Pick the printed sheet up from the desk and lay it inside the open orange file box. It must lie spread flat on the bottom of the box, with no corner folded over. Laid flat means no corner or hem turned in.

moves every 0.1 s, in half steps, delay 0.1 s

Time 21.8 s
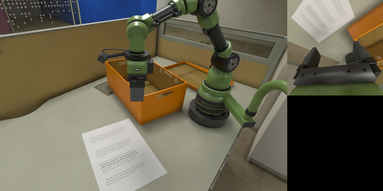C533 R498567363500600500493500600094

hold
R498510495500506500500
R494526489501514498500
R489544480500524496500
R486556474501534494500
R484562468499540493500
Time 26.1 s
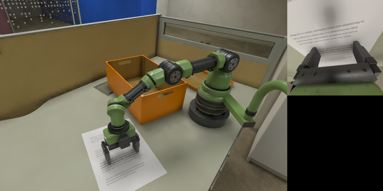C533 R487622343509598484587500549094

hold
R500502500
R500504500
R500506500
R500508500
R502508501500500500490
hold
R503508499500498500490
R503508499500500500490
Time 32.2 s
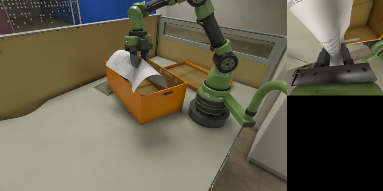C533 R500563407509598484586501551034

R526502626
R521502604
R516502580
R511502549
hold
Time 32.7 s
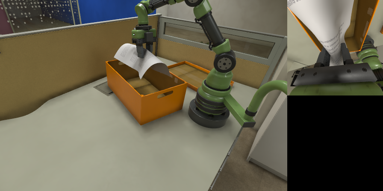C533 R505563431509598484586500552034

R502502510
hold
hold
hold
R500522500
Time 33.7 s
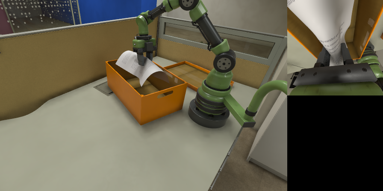C533 R506577434510598485585500552034

R501632498
R503630499
R502616501
R502600501
R500580500
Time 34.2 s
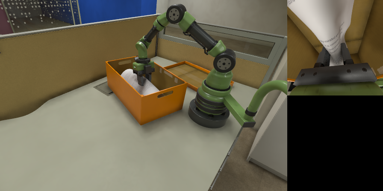C533 R506603434510598485586500552034

R500562500
R500540500
hold
hold
hold
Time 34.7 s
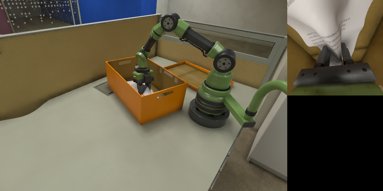C533 R506613434509598485586500552034

hold
R500500500500500500540
R500500500500500500540
R500500500500500500540
R500500500500500500535
hold
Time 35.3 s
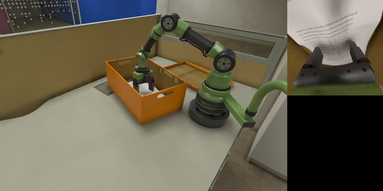C533 R506613434509598485586500552088

hold
R500498500
R500480500
R500456500
R500424500
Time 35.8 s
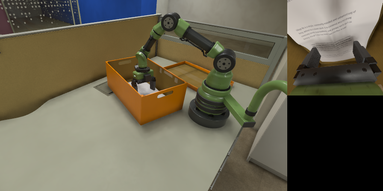C533 R506612434509598485586500552094

R500400500
R500384500
R501376498
R501376498
R501378498
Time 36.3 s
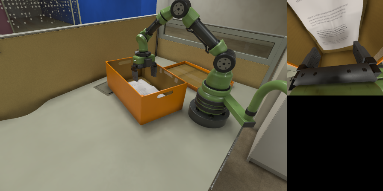C533 R506590434509598485586500552094

R500392500
R500412500
R500442500
hold
hold
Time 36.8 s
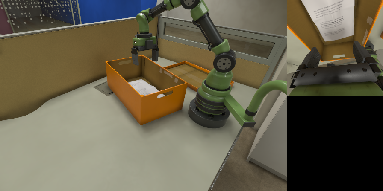C533 R506571434509598485586500552094

hold
hold
hold
hold
hold
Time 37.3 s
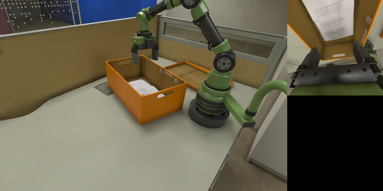C533 R506571434509598485586500552094

hold
hold
hold
hold
hold
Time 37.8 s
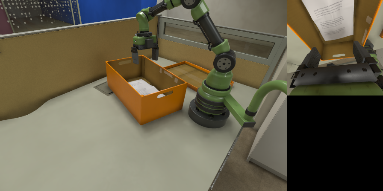C533 R506571434509598485586500552094

done
